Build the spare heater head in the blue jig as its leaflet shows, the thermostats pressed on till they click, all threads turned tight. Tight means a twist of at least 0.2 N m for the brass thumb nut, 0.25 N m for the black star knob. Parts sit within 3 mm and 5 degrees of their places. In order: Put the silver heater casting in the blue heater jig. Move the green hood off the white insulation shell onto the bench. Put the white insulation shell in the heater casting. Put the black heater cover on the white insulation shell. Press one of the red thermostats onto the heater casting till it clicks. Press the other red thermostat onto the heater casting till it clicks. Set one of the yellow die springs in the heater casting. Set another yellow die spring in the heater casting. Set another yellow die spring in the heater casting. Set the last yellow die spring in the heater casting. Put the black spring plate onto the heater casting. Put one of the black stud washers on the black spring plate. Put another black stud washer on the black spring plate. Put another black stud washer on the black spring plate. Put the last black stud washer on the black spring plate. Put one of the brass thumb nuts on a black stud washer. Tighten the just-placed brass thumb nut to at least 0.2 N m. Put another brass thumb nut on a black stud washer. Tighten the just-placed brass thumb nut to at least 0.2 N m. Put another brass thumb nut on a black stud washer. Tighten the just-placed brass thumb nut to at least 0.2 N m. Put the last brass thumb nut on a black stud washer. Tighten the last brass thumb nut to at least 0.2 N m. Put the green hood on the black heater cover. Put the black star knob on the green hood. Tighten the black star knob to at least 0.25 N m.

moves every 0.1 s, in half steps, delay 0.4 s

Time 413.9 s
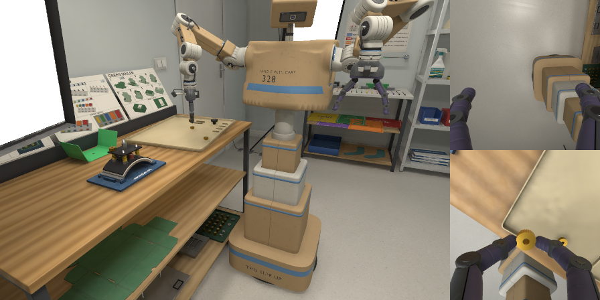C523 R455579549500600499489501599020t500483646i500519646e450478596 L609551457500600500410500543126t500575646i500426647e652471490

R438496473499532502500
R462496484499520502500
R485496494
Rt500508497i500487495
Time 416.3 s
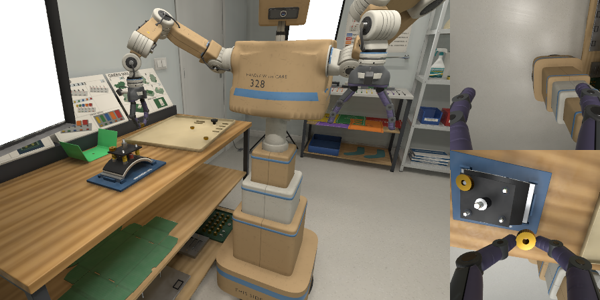C523 R410573495500600500529500596021t500482646i500519646e431479546 L588551413500600500410500543126t500575646i500426647e633471448

B527500500
B522500500
B516500500
B509500500
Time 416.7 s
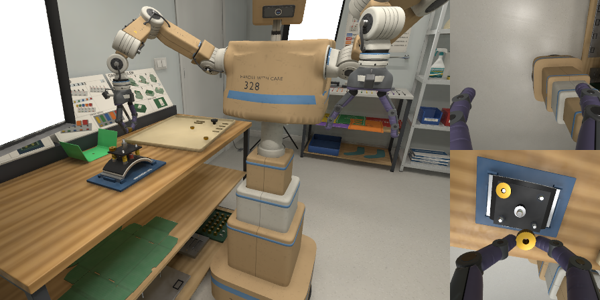C523 R405573483500600500529500596021t500482646i500519646e424479532 L583551401500600500410500543126t500575646i500426647e626471435

hold
hold
hold
hold
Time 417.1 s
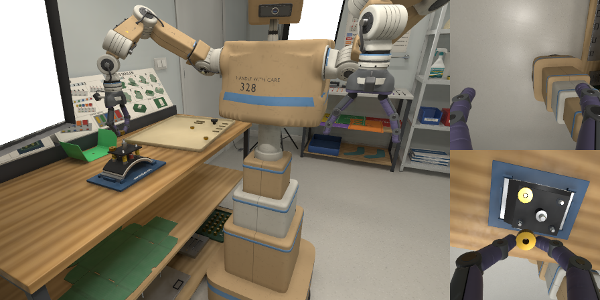C523 R402573477501600500529500596021t500482646i500519646e421479526 L580551395500600501410500543126t500575646i500426647e624471428

hold
hold
hold
R504510498
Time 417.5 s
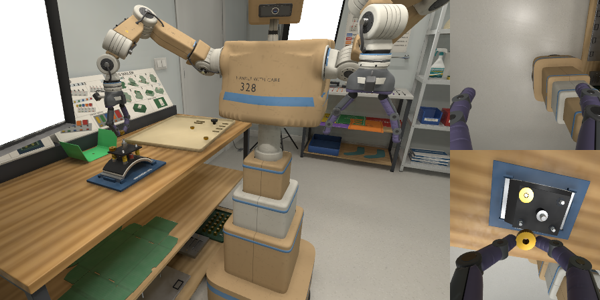C523 R402573477501600500529500596021t500482646i500519646e421479526 L580551395500600500410500543126t500575646i500426647e623471428

R503526492
R503542490
R503550490
R504546495i500490497
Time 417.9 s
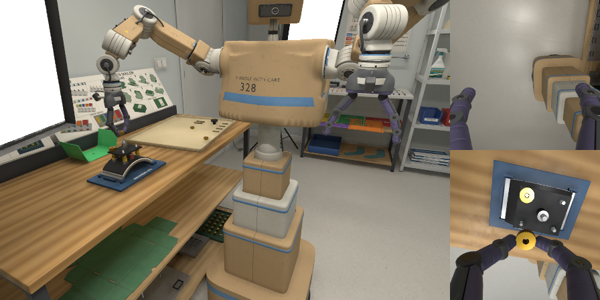C523 R402574477500600500529500596021t500482646i500519646e421480525 L580551395500600500410500543126t500575646i500426647e623471428

R503532500t500508497i500488496
R503512502499500502500t500509497i500486495
Rt500506498i500491497
hold
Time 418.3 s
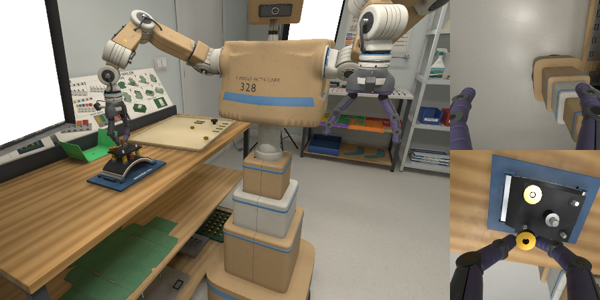C523 R402584475501600500529500596021t500482646i500519646e420485521 L580551395500600500410500543126t500575646i500426647e623471428

hold
R500498503
hold
R500500503500498500500
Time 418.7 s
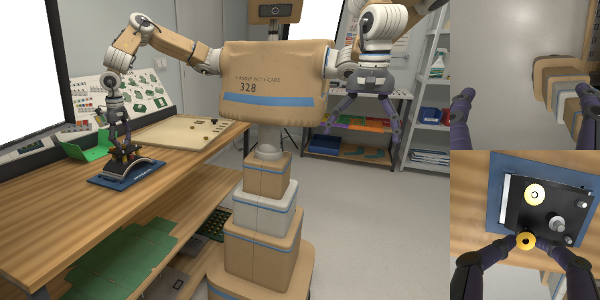C523 R402586475500600500529500596020t500482646i500519646e419486521 L580551395500600500410500543126t500575646i500426647e623471428

R502504501
R502506501
R502508501
R503508502
R503508502
